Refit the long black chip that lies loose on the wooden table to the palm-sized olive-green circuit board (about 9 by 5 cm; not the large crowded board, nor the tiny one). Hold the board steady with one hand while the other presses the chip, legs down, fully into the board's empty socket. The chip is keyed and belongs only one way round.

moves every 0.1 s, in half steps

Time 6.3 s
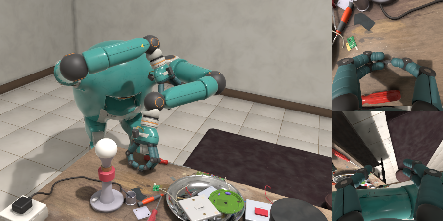C525 R514627543546587480560487579069t500456646i512543647m488543647e427588513 L483664480482585450417514554015t500517628i512484630m488484630e552611556

L501508498t500504502
L503506499
L502506501
L500500500
Lm500498501
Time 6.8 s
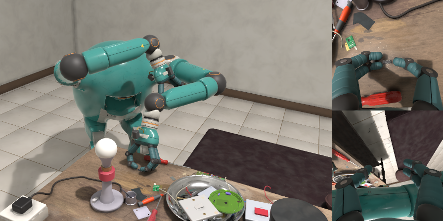C525 R514627543546587480560487579069t500456646i512543647m488543647e427588513 L483664480482585450417514554020t500520630i512482631m488482630e552612556

hold
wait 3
Lt500496500i500503500m500502501
Lt500494500i500505500m500505500
hold
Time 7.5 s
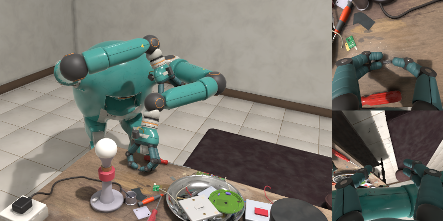C525 R514627543546587480560487579069t500456646i512543647m488543647e427588513 L483664480482585450417514554017t500517630i512484631m488482631e552612556

Lt500496500i500504500m500505500
Lt500500499i500501499m500501499
Lt500499498i500502499m500502499
Li500501499
